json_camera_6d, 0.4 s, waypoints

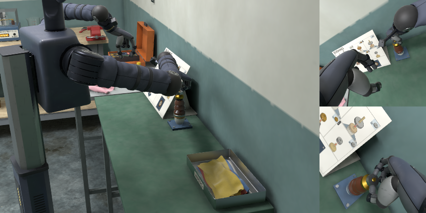R 95 -59 1949, 3 92 38, 73 -28 62, 13, tips 14 28 107, 19 68 108, 6 44 75, -10 40 67, -21 39 60. L -153 -236 1876, 4 94 33, -86 21 -47, 33, tips 16 -22 125, 24 -71 126, 6 -71 126, -10 -40 66, -22 -39 59. Base. Camera 843, -2 -93 -37
{"right": {"position": [0.095, -0.059, 1.949], "rotation": [-0.683, -0.263, 0.681, 0.730, -0.280, 0.624], "gripper": 0.013, "thumb": [0.014, 0.028, 0.107], "index": [0.019, 0.068, 0.108], "middle": [0.006, 0.044, 0.075], "ring": [-0.010, 0.040, 0.067], "little": [-0.021, 0.039, 0.060]}, "left": {"position": [-0.153, -0.236, 1.876], "rotation": [0.516, 0.265, -0.815, -0.856, 0.208, -0.474], "gripper": 0.033, "thumb": [0.016, -0.022, 0.125], "index": [0.024, -0.071, 0.126], "middle": [0.006, -0.071, 0.126], "ring": [-0.010, -0.040, 0.066], "little": [-0.022, -0.039, 0.059]}, "base": [0.000, 0.000, 0.000]}

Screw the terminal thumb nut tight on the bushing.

{"right": {"position": [0.096, -0.060, 1.950], "rotation": [-0.683, -0.263, 0.681, 0.730, -0.279, 0.624], "gripper": 0.021, "thumb": [0.015, 0.022, 0.106], "index": [0.019, 0.073, 0.107], "middle": [0.006, 0.044, 0.074], "ring": [-0.010, 0.041, 0.066], "little": [-0.021, 0.039, 0.060]}, "left": {"position": [-0.152, -0.236, 1.877], "rotation": [0.516, 0.264, -0.815, -0.856, 0.207, -0.474], "gripper": 0.034, "thumb": [0.015, -0.022, 0.125], "index": [0.024, -0.071, 0.126], "middle": [0.006, -0.071, 0.126], "ring": [-0.010, -0.040, 0.066], "little": [-0.021, -0.039, 0.059]}, "base": [0.000, 0.000, 0.000]}
